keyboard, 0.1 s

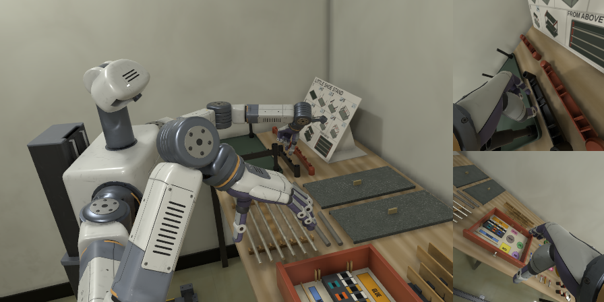R 31 388 515, 6 100 3, 97 -6 23, 96, tips 15 -12 123, 21 106 124, 4 106 125, -13 107 122, -28 104 102. L 190 699 1444, -20 98 -4, 20 0 -98, 19, tips 15 -24 124, 15 -70 125, 6 -44 74, -10 -40 66, -21 -39 60. Base. Camera 1572, -5 42 90, 99 11 0

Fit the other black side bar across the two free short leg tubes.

L> f5 x1
